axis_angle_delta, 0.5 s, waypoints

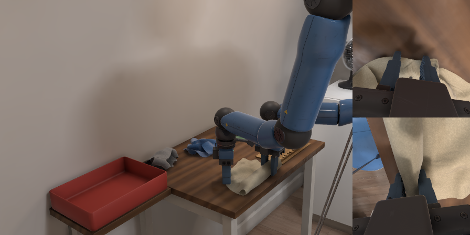R 386 -49 16, 0 0 -100, 100 8 0, 25. L 474 89 14, 0 0 -100, 61 -79 0, 35. Base. Camera -336 1121 702, 67 -66 -33, -71 -70 -5

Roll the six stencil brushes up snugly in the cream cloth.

right position: 0.0 0.0 -0.1; rotation: -0.44 0.87 0.23 0.1; gripper: 2.3
left position: 0.0 0.1 -0.2; rotation: 0.71 0.71 0.01 0.5; gripper: 3.2
base: 0.0 0.0 0.0
